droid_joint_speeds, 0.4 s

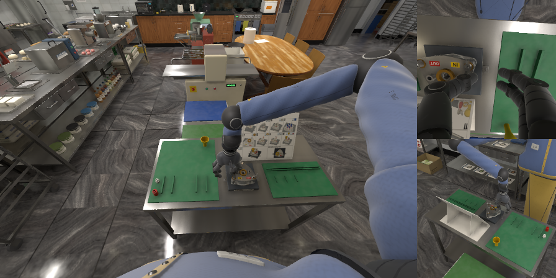R joints 94 32 -115 127 -70 -11 92, 544 -113 105, 0 0 -100, 0 100 0, 41, tips 0 -30 175, 15 34 178, -15 33 178. Torso joints 873. Base. Camera 138 -7 808, 68 -2 -73, -3 -100 0

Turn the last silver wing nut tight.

[0.01, 0.12, -0.06, 0.09, 0.02, -0.05, -0.05, 0.69, 0.000, -0.012, 0.002, 0.000, 0.000, 0.000, 0.000, 0.000, 0.000, 0.006, 0.000, 0.000, 0.000]
